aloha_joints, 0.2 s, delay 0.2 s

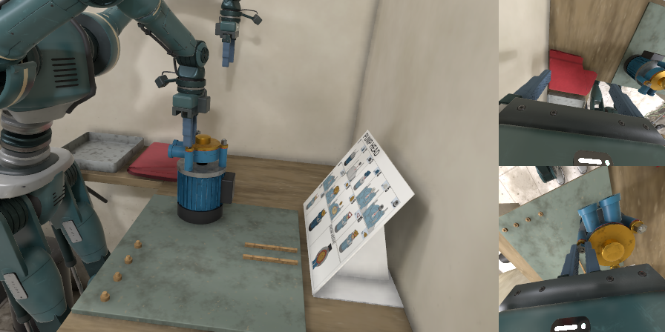R joints 125 9 -124 102 -57 61 80, 404 -13 244, 0 0 -100, 14 99 0, 13. L joints -25 129 31 92 125 -89 20, 440 373 396, 0 0 -100, 0 -100 0, 110. Torso joints 468. Base. Camera 602 -899 553, -5 93 -38, 99 8 8
[-0.442, 2.258, 0.538, 1.601, 2.181, -1.545, 0.356, 1.00, 2.176, 0.163, -2.167, 1.772, -0.991, 1.060, 1.403, 0.12, 0.468, 0.000, 0.000, 0.000]

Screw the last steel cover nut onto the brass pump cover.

[-0.444, 2.260, 0.539, 1.599, 2.182, -1.544, 0.356, 1.00, 2.296, 0.068, -2.310, 1.767, -0.808, 0.945, 2.193, 0.07, 0.468, 0.000, 0.000, 0.000]
